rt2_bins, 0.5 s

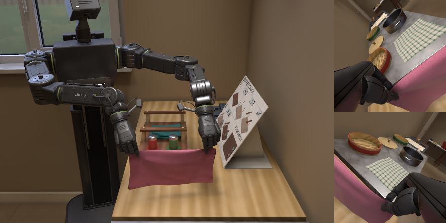R 652 126 175, 0 25 -97, 100 -4 -2, 0, tips 14 32 106, 16 43 106, 5 38 54, -8 36 47, -18 35 43. L 696 353 176, 0 7 -100, -99 14 1, 0, tips 12 -33 106, 14 -44 106, 5 -38 53, -8 -36 47, -18 -35 43. Base. Camera 1565 4 700, -90 23 -38, 25 97 -2

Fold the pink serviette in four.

0 99 135 79 128 128 129 255 129 132 125 129 123 126 128 128 127 128 129 127 128 128 128 99 134 79 128 128 128 255 128 128 128 128 128 128 128 128 128 128 128 128 128 128 128 128 128 128
